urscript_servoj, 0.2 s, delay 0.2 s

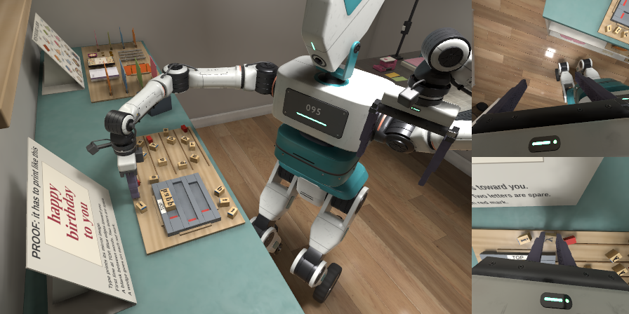R joints 91 47 -91 69 -89 90 56, 562 -358 36, 0 0 -100, -55 -83 0, 29. L joints 151 57 -100 111 -43 115 -118, 280 265 335, 0 0 -100, 0 -100 0, 128. Torso joints 269. Base. Camera 928 330 779, -61 -48 -63, -64 76 5
servoj([1.5860, 0.8158, -1.5929, 1.2005, -1.5531, 1.5664, 0.9689]) # right
rq_move(197) # right
servoj([2.6274, 1.0024, -1.7421, 1.9352, -0.7428, 2.0138, -2.0627]) # left
rq_move(0) # left
set_torso([0.269])
set_base([0.000, 0.000, 0.0000])

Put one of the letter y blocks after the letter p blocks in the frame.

servoj([1.6041, 0.8130, -1.5867, 1.1968, -1.5487, 1.5893, 0.9636]) # right
rq_move(253) # right
set_base([0.000, 0.000, -0.0001])
